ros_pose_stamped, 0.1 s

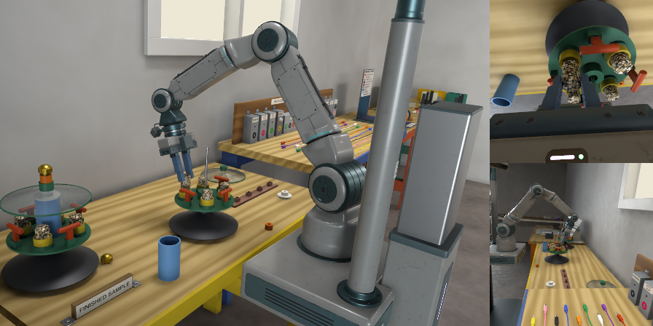R 506 57 168, -34 -2 -94, 5 -100 1, 27. Base. Camera -296 884 570, 56 -78 -29, -80 -60 7
pose: {position: {x: 0.5058, y: 0.0568, z: 0.1676}, orientation: {x: 0.984, y: 0.025, z: -0.174, w: 0.007}}
gripper: {position: 0.0269}
base: {forward: 0.0000, left: 0.0000, turn_left: 0.000}

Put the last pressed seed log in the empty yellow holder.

pose: {position: {x: 0.5050, y: 0.0574, z: 0.1635}, orientation: {x: 0.984, y: 0.025, z: -0.174, w: 0.007}}
gripper: {position: 0.0238}
base: {forward: 0.0001, left: 0.0000, turn_left: 0.000}
